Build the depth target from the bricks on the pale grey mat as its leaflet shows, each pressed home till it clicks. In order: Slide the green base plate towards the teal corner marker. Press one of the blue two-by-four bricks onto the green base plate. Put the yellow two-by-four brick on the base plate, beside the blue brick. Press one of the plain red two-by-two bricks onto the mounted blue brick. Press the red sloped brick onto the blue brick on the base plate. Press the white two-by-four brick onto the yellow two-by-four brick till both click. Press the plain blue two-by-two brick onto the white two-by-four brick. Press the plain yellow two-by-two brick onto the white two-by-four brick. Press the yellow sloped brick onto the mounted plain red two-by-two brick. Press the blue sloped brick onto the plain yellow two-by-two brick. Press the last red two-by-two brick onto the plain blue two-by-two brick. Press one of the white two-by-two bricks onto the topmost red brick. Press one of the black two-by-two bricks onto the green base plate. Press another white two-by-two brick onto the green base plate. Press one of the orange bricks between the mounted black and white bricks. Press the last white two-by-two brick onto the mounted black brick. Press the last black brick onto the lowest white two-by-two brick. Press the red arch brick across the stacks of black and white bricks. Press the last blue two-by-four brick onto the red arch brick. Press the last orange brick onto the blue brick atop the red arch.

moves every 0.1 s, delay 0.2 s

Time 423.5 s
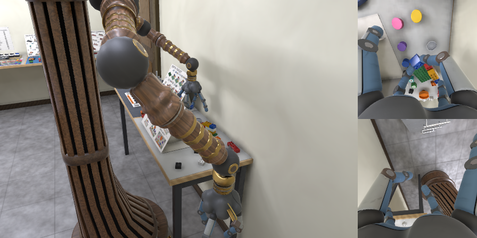C527 R534686411499600500415500552041t500469679i646500657m500530679r355500659e470536390 L526681654499600500557500582024t500522678i615500677m500478678r384500677e447562702

L536507463500508499500
L533505465500507499500
L528505470500506499500
L522507477500505499500e526504476
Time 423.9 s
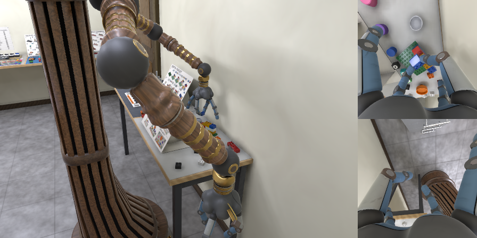C527 R534686411499600500415500552041t500469679i646500657m500530679r355500659e470536390 L544685636499600500568501574024t500522678i615500677m500478678r384500677e465567688

L516508484499503498500e519503481
L507509492e509505488
L501510498500501499500e503506492
L499507501
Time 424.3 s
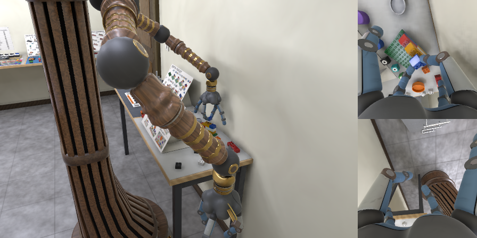C527 R534686411499600500415500552041t500469679i646500657m500530679r355500659e470536390 L550688629499600500570501571024t500522678i615500677m500478678r384500677e473568680

L499503501
hold
hold
hold
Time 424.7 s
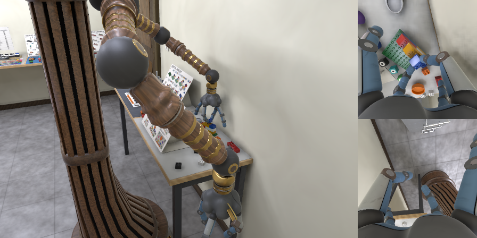C527 R534686411500600500415500552041t500469679i646500657m500530679r355500659e470536390 L550691629500600500571500570024t500522678i615500677m500478678r384500677e473570679

L499500501
L498501501500499500500
L498503501
L499504501
L499503500
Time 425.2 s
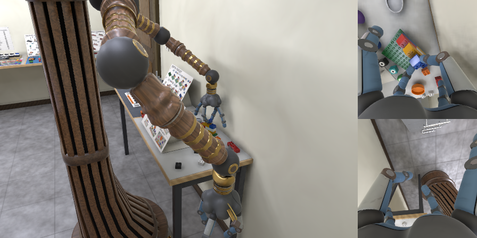C527 R534686411500600500415500552041t500469679i646500657m500530679r355500659e470536390 L550692630500600500570500571024t500522678i615500677m500478678r384500677e473570679

L499502500
L499502501
L498502501
hold
